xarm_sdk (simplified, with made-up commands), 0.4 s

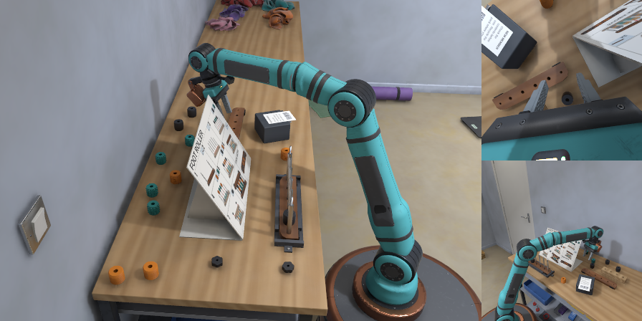R 772 -129 994, -35 0 -94, -2 100 0, 56. Base. Camera 164 1198 1824, 31 -75 -58, -92 -38 0
arm.set_servo_cartesian([772.5, -129.1, 993.7, 179.8, -20.7, -178.7])
arm.set_gripper_position(433)
base.move(0.0, 0.0, 0.0)

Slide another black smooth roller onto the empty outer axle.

arm.set_servo_cartesian([845.7, -132.7, 926.8, 179.8, -24.0, -181.3])
